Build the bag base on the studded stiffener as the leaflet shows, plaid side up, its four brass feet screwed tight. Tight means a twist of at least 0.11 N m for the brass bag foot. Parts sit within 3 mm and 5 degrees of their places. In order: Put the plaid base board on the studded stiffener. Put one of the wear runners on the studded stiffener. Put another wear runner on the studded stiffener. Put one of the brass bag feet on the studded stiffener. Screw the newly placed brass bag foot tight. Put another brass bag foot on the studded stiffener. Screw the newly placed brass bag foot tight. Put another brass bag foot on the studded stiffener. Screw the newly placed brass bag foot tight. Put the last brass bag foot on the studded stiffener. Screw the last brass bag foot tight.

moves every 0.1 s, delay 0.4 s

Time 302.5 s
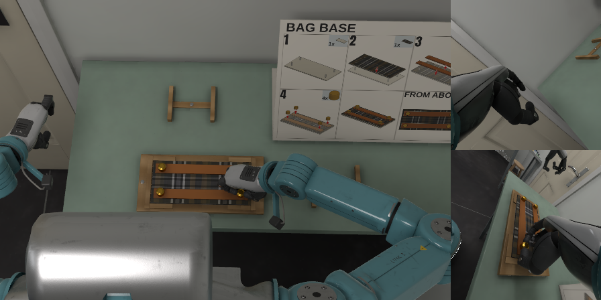C567 R503819360500600500411499545004t516534607i520560609m507545570e585756313 L401796393509591541481542411019t517477606i517430608m506457574e337749304

Rt494499500i507501500
R500500500t489501501i510497500
Rt488502500i509496500
Rt493504500i504495500
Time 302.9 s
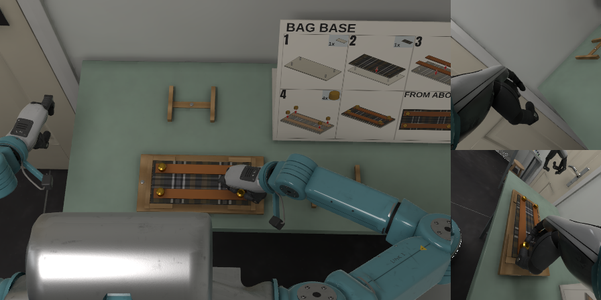C567 R503819360500600500411500545008t519531606i518563609m507545570e585756313 L401796393509591541481542411019t517477606i517430608m506457574e337749304

Rt500506499i499493499
Rt506509498i496491497
Rt507509498i495491497
Rt507506499i496493497
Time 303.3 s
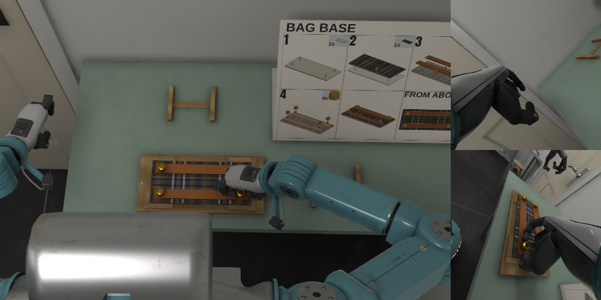C567 R503819360500600500411500545007t508531607i528562609m507545570e585756313 L401796393509591541481542411019t517477606i517430608m506457574e337749304

hold
Rt507505497i495494495
Rt507505496i494494495
Rt507505496
